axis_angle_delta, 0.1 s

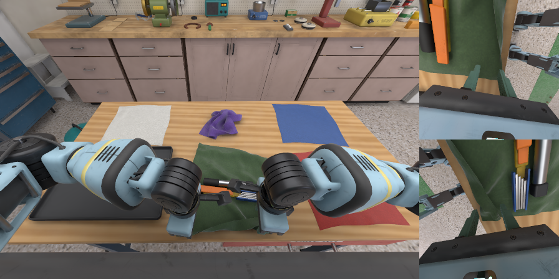R 292 -137 896, -4 -1 -100, 99 -11 -4, 48. L 290 52 895, -1 -1 -100, -99 16 1, 39. Base. Head 0 49. Camera 165 0 1363, 66 0 -75, 0 -100 0

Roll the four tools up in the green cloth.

right position: -0.4 0.0 -1.0; rotation: -0.15 -0.93 0.34 2.1
left position: -0.1 0.0 -1.1
base: 0.0 0.0 0.0
